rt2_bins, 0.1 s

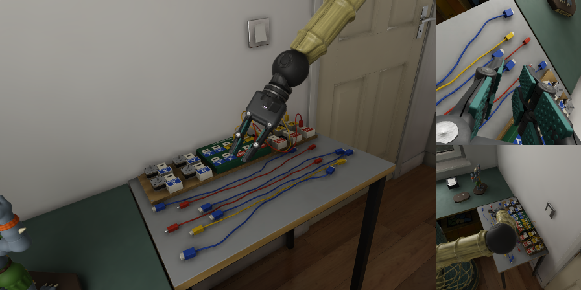R 626 58 864, 4 68 -73, 82 39 41, 23. Base. Camera 182 390 1174, 76 -46 -46, -56 -82 -11

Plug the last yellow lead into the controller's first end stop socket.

0 122 145 123 137 136 120 204 128 128 128
